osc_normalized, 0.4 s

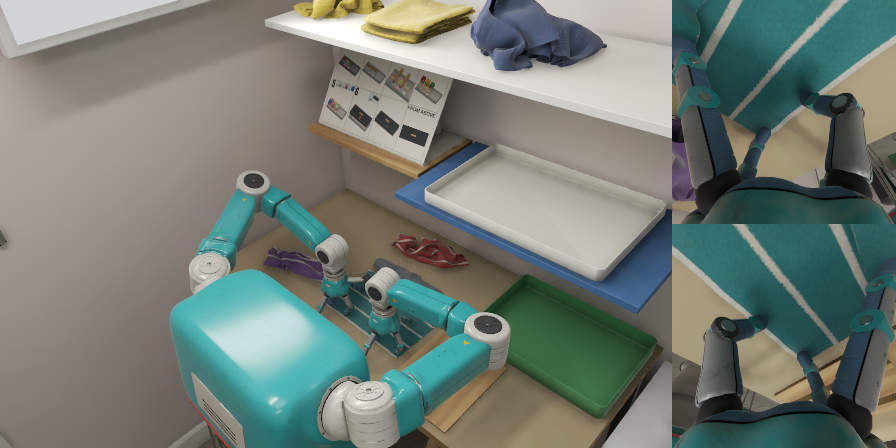R 364 -17 13, 1 0 -100, 0 -100 0, 51, tips 0 -32 123, 96 0 108, 0 32 123, -96 0 108. L 371 178 13, 0 0 -100, 0 -100 0, 50, tips 0 32 123, 95 0 110, 0 -32 123, -96 0 108. Base. Camera -340 -722 1153, 51 62 -59, 73 -68 -8

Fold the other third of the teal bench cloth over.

[0.000, -0.004, -0.008, 0.000, 0.000, 0.000, 0.45, 0.000, 0.033, -0.001, 0.000, 0.000, 0.000, 0.000, -0.025, 0.004, 0.000, 0.000, 0.000, 0.005, 0.000, -0.014, 0.000, 0.000, 0.000, 0.54, 0.000, -0.078, -0.022, -0.018, 0.000, 0.017, 0.000, 0.089, -0.026, 0.020, 0.000, 0.020, 0.000, 0.000, 0.000]
